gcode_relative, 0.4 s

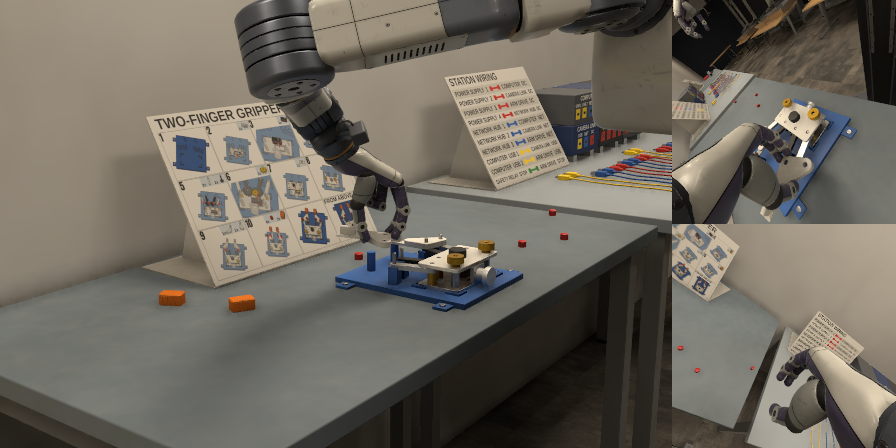R 340 -500 1130, 0 0 -100, 100 0 0, 33, tips 15 23 124, 24 71 125, 7 70 125, -10 40 66, -21 39 60. L 451 140 896, 0 0 -100, 29 96 0, 33, tips 15 -22 124, 24 -70 125, 6 -70 125, -10 -42 59, -21 -41 53. Base. Camera -419 1133 1233, 68 -70 -24, -72 -69 -2

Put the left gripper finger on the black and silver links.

T2 G91 G1 X5.4 Y-35.4 Z-12.1 A0.1 B-0.2 C-14.6 S18.5
